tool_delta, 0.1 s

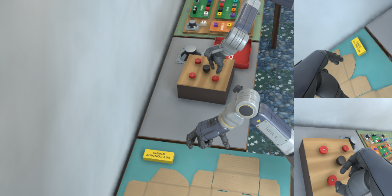R 158 1148 1395, 0 100 0, -44 0 90, 9, tips 16 30 123, 16 63 123, 6 44 73, -10 40 65, -21 39 58. L 92 1125 982, 0 100 0, 99 0 -17, 96, tips 15 12 123, 23 -106 124, 6 -106 125, -10 -40 66, -21 -39 60. Base. Camera 1288, -7 67 74, 100 10 0

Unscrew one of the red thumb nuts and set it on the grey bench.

R500500502500500500514t499491501i498509502m500500501r500500501l500500501 L500500500t500500500i500500500m500500500r500500500l500500500 B500500500
